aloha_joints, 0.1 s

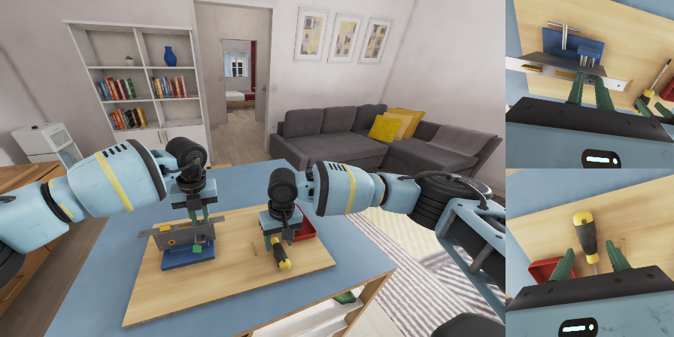R joints 111 43 -92 105 88 -88 65, 481 -199 55, -5 -1 -100, 5 100 -1, 58. L joints 119 8 -89 69 -88 92 -122, 571 13 134, 2 0 -100, -6 -100 0, 22. Torso joints 416. Base. Camera 195 -27 507, 82 -26 -51, -30 -95 0
[2.077, 0.134, -1.558, 1.201, -1.540, 1.606, -2.130, 0.20, 1.937, 0.746, -1.601, 1.834, 1.533, -1.536, 1.137, 0.53, 0.416, 0.000, 0.000, 0.000]

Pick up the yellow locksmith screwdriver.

[2.100, 0.134, -1.542, 1.199, -1.523, 1.629, -2.127, 0.20, 1.904, 0.747, -1.613, 1.832, 1.500, -1.508, 1.136, 0.53, 0.416, 0.000, 0.000, 0.000]
